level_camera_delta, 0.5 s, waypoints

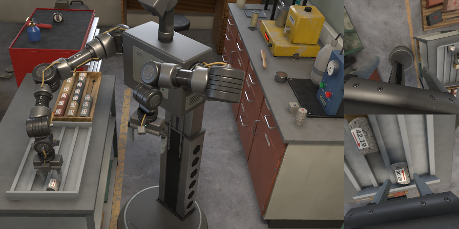R -457 1220 1105, 1 100 0, 100 -1 3, 59. L -42 887 977, 0 100 0, -92 0 40, 110. Base. Camera 2128, 3 61 79, 100 -5 0

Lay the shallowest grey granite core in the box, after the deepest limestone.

R498552500500499502500 L500500500 B500500500
